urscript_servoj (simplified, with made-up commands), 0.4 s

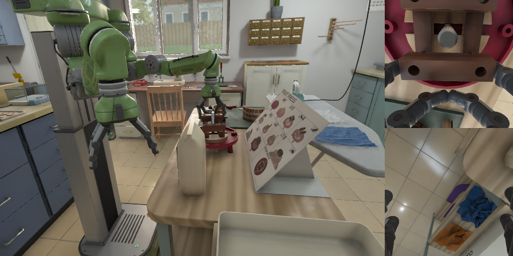R joints 48 4 87 27 109 161 28, 393 -548 216, 0 0 -100, 84 55 0, 126, tips 18 -74 147, 18 74 147, -18 74 147, -18 -74 147. L joints -22 24 68 8 44 -124 76, 584 -9 142, 0 0 -100, -98 -18 0, 94, tips 19 53 146, 18 -57 146, -18 -6 139, -18 6 139. Torso joints 807. Base. Camera 630 -988 462, -13 92 -37, 99 13 -3
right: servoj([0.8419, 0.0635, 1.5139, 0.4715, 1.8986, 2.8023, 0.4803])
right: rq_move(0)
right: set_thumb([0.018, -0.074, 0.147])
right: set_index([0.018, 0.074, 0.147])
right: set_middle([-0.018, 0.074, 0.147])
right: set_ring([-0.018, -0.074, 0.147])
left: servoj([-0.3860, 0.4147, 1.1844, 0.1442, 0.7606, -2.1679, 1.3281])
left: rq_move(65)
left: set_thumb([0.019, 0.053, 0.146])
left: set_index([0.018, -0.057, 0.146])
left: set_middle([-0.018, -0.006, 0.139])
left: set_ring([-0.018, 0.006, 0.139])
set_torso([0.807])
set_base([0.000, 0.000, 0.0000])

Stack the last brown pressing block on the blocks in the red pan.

right: servoj([0.8420, 0.0628, 1.5134, 0.4730, 1.8987, 2.8020, 0.4807])
left: servoj([-0.3877, 0.4074, 1.1600, 0.1555, 0.7424, -2.1387, 1.3123])
left: rq_move(95)
left: set_thumb([0.019, 0.022, 0.142])
left: set_index([0.018, -0.011, 0.140])
left: set_middle([-0.018, -0.001, 0.137])
left: set_ring([-0.018, 0.001, 0.137])
set_base([0.000, 0.000, 0.0001])
